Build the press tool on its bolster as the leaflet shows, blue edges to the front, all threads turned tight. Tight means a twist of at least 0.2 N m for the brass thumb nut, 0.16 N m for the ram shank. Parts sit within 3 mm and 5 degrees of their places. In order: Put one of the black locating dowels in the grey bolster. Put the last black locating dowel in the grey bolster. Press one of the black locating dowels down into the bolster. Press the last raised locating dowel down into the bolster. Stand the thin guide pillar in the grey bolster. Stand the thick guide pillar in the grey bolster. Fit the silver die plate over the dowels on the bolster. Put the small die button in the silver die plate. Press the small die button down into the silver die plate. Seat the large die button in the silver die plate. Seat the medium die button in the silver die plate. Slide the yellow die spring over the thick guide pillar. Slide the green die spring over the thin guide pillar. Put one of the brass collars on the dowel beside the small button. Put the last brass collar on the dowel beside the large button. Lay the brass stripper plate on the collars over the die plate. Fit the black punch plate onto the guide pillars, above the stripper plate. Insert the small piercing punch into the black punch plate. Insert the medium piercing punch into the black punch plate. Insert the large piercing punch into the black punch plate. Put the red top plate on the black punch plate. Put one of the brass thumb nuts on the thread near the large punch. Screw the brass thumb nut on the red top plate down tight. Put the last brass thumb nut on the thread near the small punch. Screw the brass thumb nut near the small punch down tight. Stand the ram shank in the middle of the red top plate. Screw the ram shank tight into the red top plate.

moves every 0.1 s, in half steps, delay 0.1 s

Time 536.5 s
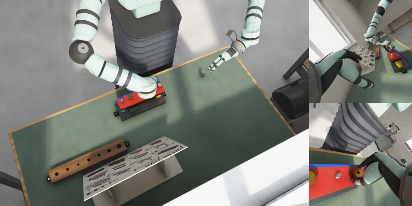C562 R509775412501600501523499597019t513517604i513561605m506537562e444699408 L580743425453585477555549568070t513502605i520420605m505419605e629706520

R497496503499394501500
R496498502496396502500
R496498499496396502500
R497496500497394500500
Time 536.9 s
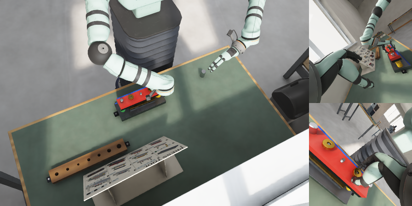C562 R509775413501600502454499589019t513517604i513561605m506537562e460700408 L581743425453585477555549568070t513502605i520420605m505419605e629706520

R497498500497394500500e536494505
R499498499497410500500
R497498500499450501500
hold
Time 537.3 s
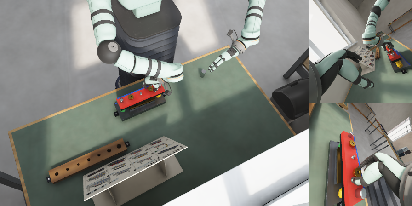C562 R509775412500600501403500522019t513517604i513561605m506537562e467699409 L581743425453585476555549568070t513502605i520420605m505419605e629706520

R497498500499498499500
R497496500499500499500
hold
Rt500503500i500497500
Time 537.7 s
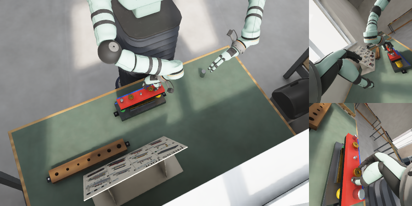C562 R509775412500600501401500515019t513517604i513561605m506537562e468699409 L581743425453585476555549568070t513502605i520420605m505419605e629706520

R499498501t500504500i500495500
hold
Rt499503500i500495500
Rt499500500i500499500
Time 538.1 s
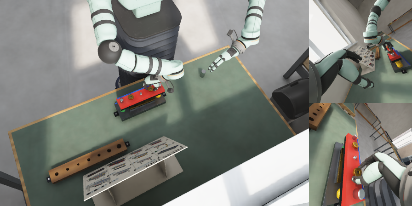C562 R509775412500600500401500516014t513520604i513557606m506537562e468699409 L581743425453585476555549568070t513502605i520420605m505419605e629706520

Rt500506499i501494498
Rt501512497i502488496m500500497
Rt501516496i502485495
R497498500500508500500i502486496
R497498503500532500500m500500497
R497496503500558500500t501509498i501492498
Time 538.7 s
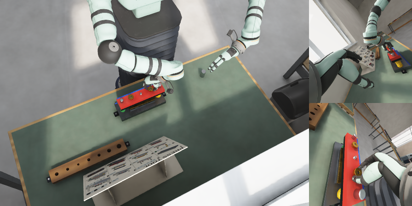C562 R509775412500600500402500522012t513521604i513555605m506537559e468699409 L581743425453585476555549568070t513502605i520420605m505419605e629706520

R497496503500580500500t501506499i500495499m500500497
R497498503500594500500t502506499
R499498501500598500500m500500498
R499498501500598500500t503508498i501493498m500500498
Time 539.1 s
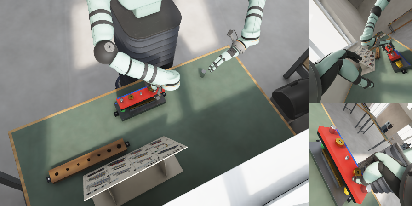C562 R509775412500600500435500576013t512521604i513556605m506537556e464699408 L581743425453585476555549568070t513502605i520420605m505419605e629706520

R497498503500598500500t503510498i501491498m500500498
R497498503501600499500t503512497i501490497m500501498
R499498501500600497500t503514497i501489497e424498502
R499498501499598499500t503515496i502487496
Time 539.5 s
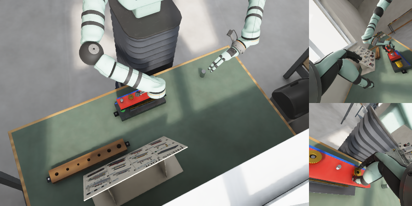C562 R509775412500600500505500600012t513521604i513555605m506538553e451700407 L581743425453585477555549568070t513502605i520420605m505419605e629706520

R497498503500598500500t503516495
R497498503501598499500t502515496
R499498501500598497500e437478511
R499498501499594499500
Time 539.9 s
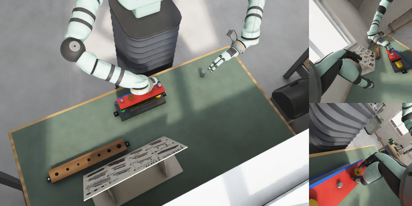C562 R509775412499600500573500569012t513522604i513555605m506538553e434698409 L580743425453585477555549568070t513502605i520420605m505419605e629706520

R497498503500580500500
R499498501500568500500
R499500504500560500500e486490504
R499498507501564499500e455554527
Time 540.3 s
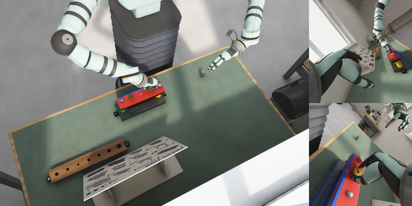C562 R509775412499600500598501521012t513522604i513555605m506538553e428689409 L580743425453585476555549568070t513502605i520420605m505419605e629706520

R499498504500574500500
R499498501497582500500t505516495
R499498501497592500500
R497498500497598500500
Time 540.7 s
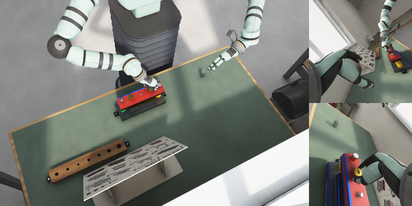C562 R509775412499600501591501459012t512522604i513555605m506538553e419703416 L580743425453585477555549568070t513502605i520420605m505419605e629706520

R500498500497600500500
R500498500497600500500
R499498501499600501500
R499498501499582501500
